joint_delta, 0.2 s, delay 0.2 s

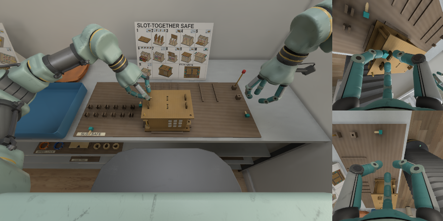R joints 100 64 -88 115 -123 120 41, 423 -336 197, 0 0 -100, -86 51 0, 28, tips 0 -22 147, 19 11 147, -19 11 146. L joints 78 39 -71 109 -116 96 8, 471 87 153, 0 -42 -91, 86 -46 21, 28, tips 0 22 147, 19 -10 146, -19 -11 146. Torso joints 376. Base. Head 0 54. Camera 98 0 561, 58 0 -82, 0 -100 0

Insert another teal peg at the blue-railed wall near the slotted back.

R500500500500500500500501t500500500i500500500m500500500 L498490501499496497510501t500500500i501499501m500500500 B500500500
